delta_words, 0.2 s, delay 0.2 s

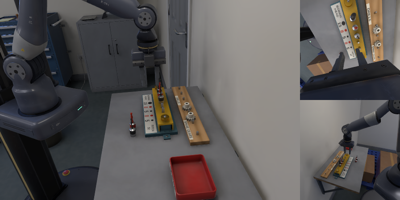R -22 345 724, -1 100 0, 100 1 7, 37. Base. Camera 502, -3 50 87, 100 7 0

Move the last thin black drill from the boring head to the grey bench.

R right 36 down 40 away 33 tipaway 0 B500500500
